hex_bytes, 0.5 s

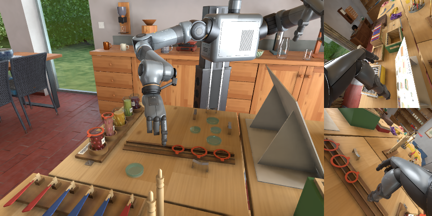R -12 372 604, 0 100 0, 14 0 -99, 53, tips 17 -1 124, 28 93 126, 6 43 75, -13 40 67. L 475 74 685, 0 100 0, -25 0 97, 96, tips 17 13 122, 29 -106 123, 6 -107 125, -18 -107 121. Base. Camera 458, 0 41 91, 100 0 0

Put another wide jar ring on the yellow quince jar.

D6E8FF98180980E6F6731800800800800800800800800800800800800800800800800800800000800800800800800800800800800800800800800800800
